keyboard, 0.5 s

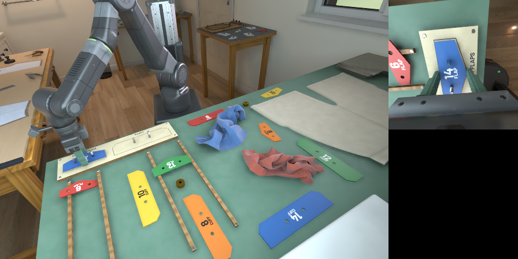R -430 496 519, 0 100 0, -45 0 89, 57. Base. Camera 1302, -5 61 79, 100 8 0

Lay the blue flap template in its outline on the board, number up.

> f1 z11
